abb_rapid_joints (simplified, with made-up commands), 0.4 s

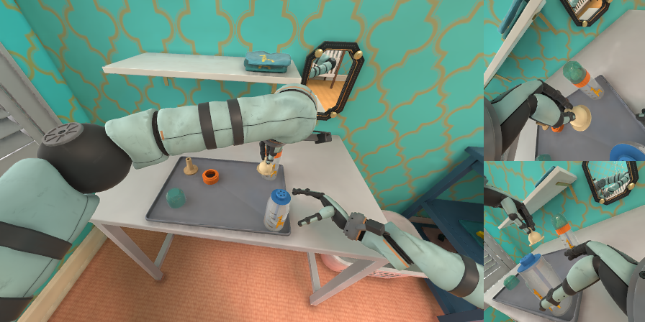R joints 8 76 -17 130 -165 7 -53, 464 -195 98, 18 95 -26, 98 -19 0, 81, tips 13 -10 103, 18 89 104, 3 90 105. L joints 114 18 -69 78 98 -115 124, 558 -118 192, 1 0 -100, -100 -7 -1, 4, tips 13 -30 104, 18 -47 105, 4 -46 105. Torso joints 149. Camera 219 -11 486, 75 -8 -66, -9 -100 2
T_ROB_R: MoveAbsJ [8.3,75.8,-16.7,130.1,-165.1,6.7,-53.3], v10, fine, tool0;
T_ROB_R: g_MoveTo 80.6;
T_ROB_R: Set_thumb [12.6,-10.4,103.3];
T_ROB_R: Set_index [17.8,89.0,104.3];
T_ROB_R: Set_middle [3.4,89.6,105.3];
T_ROB_L: MoveAbsJ [113.6,17.9,-69.2,78.2,97.6,-114.7,123.8], v10, fine, tool0;
T_ROB_L: g_MoveTo 3.7;
T_ROB_L: Set_thumb [12.8,-30.1,104.3];
T_ROB_L: Set_index [17.9,-46.6,105.3];
T_ROB_L: Set_middle [3.6,-46.3,105.1];
Set_torso [149.1];

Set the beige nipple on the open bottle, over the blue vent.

T_ROB_R: MoveAbsJ [8.5,75.8,-16.8,130.0,-165.1,6.8,-53.3], v10, fine, tool0;
T_ROB_R: Set_thumb [12.6,-10.3,103.3];
T_ROB_L: MoveAbsJ [120.9,17.7,-70.8,89.0,109.0,-120.1,136.9], v300, fine, tool0;
T_ROB_L: g_MoveTo 0.0;
T_ROB_L: Set_thumb [13.5,-40.6,100.9];
T_ROB_L: Set_index [17.1,-39.5,102.4];
T_ROB_L: Set_middle [3.9,-42.9,103.4];
